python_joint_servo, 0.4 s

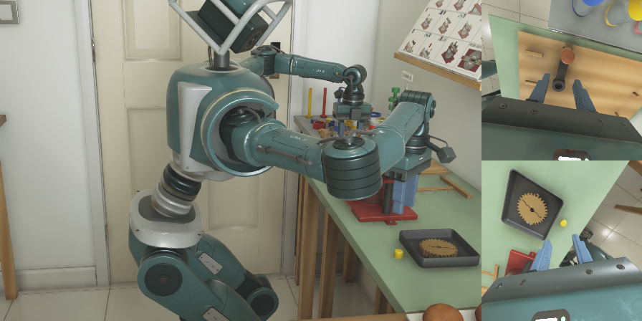R joints 104 71 -92 121 -80 97 -78, 373 -300 120, 0 1 -100, -79 -62 -1, 40. L joints 102 57 -104 95 -83 86 -56, 484 316 67, 0 0 -100, 100 -4 0, 45. Torso joints 264. Base. Camera -144 -1285 579, 16 93 -33, 99 -17 1
right.servo_j([1.810, 1.242, -1.603, 2.104, -1.404, 1.691, -1.363])
right.gripper.move(0.040)
left.servo_j([1.788, 0.995, -1.819, 1.650, -1.455, 1.500, -0.970])
left.gripper.move(0.045)
torso.move(0.264)
base.move(0.000, 0.000, 0.000)

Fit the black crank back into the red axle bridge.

right.servo_j([1.718, 1.275, -1.618, 2.129, -1.486, 1.623, -2.112])
